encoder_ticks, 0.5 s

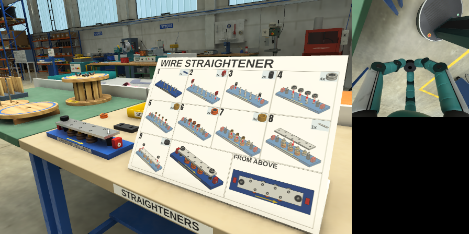R joints -90 18 87 -32 -89 -118, 127 421 100, -8 -4 -100, -91 -40 8, 23, tips 0 -20 152, 16 9 152, -18 10 152. Torso joints 845. Base. Camera 314 -684 295, 56 78 -28, 80 -60 -5
1025,2251,3032,1686,1038,709,23,0,-20,152,16,9,152,-18,10,152,845,0,0,2048

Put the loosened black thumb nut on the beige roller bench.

1028,2250,3036,1688,1037,708,8,0,-5,145,-4,-2,140,3,-1,140,845,0,0,1953
